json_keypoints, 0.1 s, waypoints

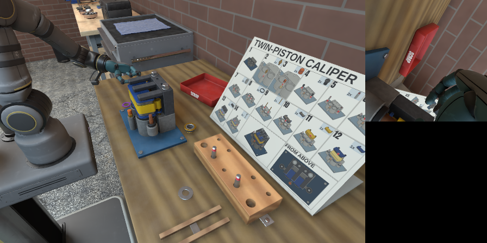R 380 66 122, 23 -93 -30, 97 24 0, 13, tips 14 21 91, 14 58 92, 5 37 62. Base. Camera 252 -620 457, 33 72 -62, 90 -44 -3
{"arm": {"points": [352.1, 176.9, 157.7, 363.5, 61.8, 121.6, 395.8, 69.8, 121.5], "thumb": [13.9, 21.1, 90.9], "index": [14.3, 57.6, 91.6], "middle": [4.9, 36.6, 62.2]}, "base": [0.0, 0.0, 0.000]}

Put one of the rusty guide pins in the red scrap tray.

{"arm": {"points": [336.3, 179.3, 110.8, 349.9, 59.2, 103.2, 381.9, 67.3, 103.3], "thumb": [13.8, 21.0, 90.9], "index": [13.6, 57.4, 91.8], "middle": [5.0, 36.0, 62.6]}, "base": [0.2, -0.3, 0.001]}
